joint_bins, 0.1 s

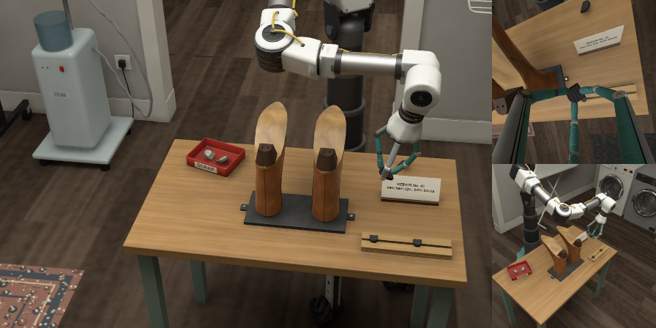R joints 65 36 -74 90 80 -103 41, 542 -203 200, -28 -6 -96, 94 20 -29, 26, tips 0 -18 197, 16 10 199, -17 11 199. Torso joints 467. Base. Camera 1676 -1037 1244, -75 30 -59, 40 92 -4

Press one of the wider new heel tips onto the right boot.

130 135 130 136 133 129 105 48 128 128 128 128 128 128 128 128 128 128 128 128 128
